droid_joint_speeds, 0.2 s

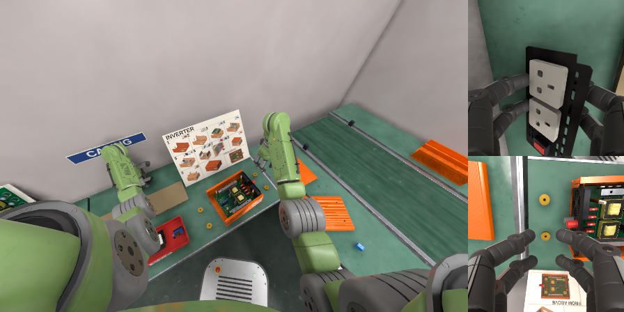R joints -13 4 68 39 122 145 4, 551 -86 990, 0 0 -100, -66 75 0, 24, tips 19 -20 147, 18 20 147, -18 20 147, -18 -19 146. L joints 43 29 11 57 140 119 132, 462 557 838, 0 -1 -100, -81 -58 0, 38, tips 19 29 145, 18 -26 144, -18 -27 145, -18 25 144. Torso joints 763. Base. Head 7 52. Camera 109 11 1603, 61 7 -79, 12 -99 0

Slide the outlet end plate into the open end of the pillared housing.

[0.00, -0.01, 0.01, 0.00, 0.00, 0.00, 0.00, 0.81, 0.000, 0.000, 0.000, 0.000, 0.000, 0.000, 0.000, 0.000, 0.000, 0.000, 0.000, 0.000, 0.00, 0.07, -0.04, -0.07, 0.04, -0.07, 0.04, 0.58, 0.000, 0.040, 0.020, 0.000, -0.070, 0.020, 0.000, -0.072, 0.021, 0.000, 0.076, 0.021, 0.000, 0.000, 0.000, 0.00, 0.00, 0.00]
